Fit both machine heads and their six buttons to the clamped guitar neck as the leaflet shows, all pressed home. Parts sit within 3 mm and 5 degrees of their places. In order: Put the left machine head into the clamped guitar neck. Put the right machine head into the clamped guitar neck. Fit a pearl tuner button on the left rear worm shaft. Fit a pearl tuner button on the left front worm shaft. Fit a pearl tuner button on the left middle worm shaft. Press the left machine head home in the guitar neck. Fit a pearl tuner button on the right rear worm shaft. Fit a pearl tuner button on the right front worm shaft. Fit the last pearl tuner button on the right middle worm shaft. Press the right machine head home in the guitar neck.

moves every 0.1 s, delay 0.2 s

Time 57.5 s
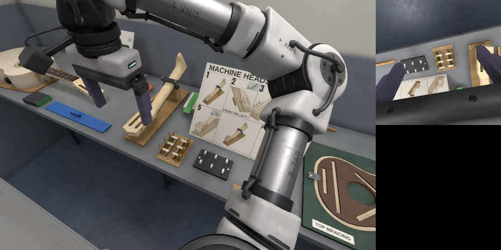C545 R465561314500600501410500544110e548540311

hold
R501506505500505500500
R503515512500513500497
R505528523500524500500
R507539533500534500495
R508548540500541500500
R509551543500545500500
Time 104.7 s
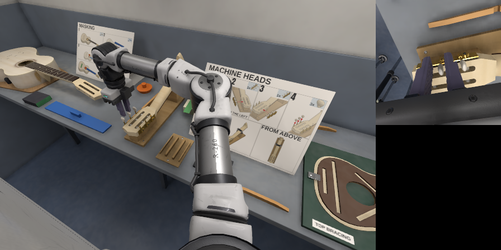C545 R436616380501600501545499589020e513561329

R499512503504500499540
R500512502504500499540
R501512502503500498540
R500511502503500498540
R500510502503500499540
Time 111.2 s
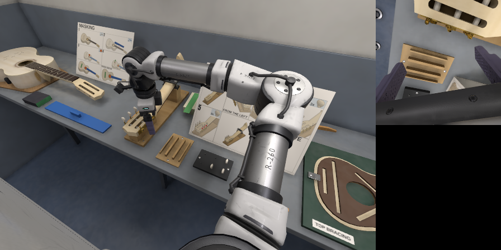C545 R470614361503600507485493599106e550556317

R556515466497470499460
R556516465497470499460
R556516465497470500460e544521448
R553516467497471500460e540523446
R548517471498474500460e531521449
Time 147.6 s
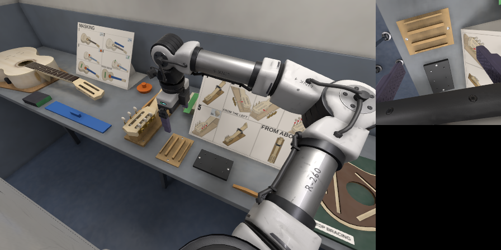C545 R490602355505599510544489589110e566552304

done
